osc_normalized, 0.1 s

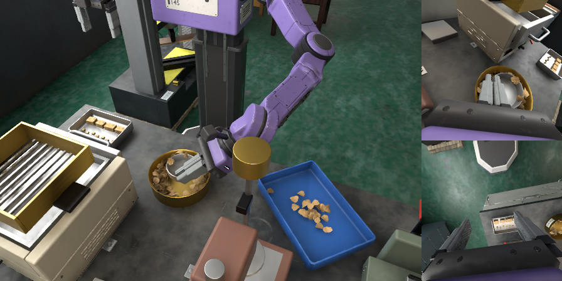R 429 -133 246, 0 0 -100, 0 100 0, 94. L 697 265 84, 49 -65 -58, -76 -64 9, 6. Camera 1101 538 668, -64 -32 -70, -42 91 -3

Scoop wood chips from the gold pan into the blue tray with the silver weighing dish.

[0.000, 0.000, 0.000, 0.000, 0.000, 0.000, -1.00, 0.000, 0.000, 0.000, 0.000, 0.000, 0.000, 0.91]
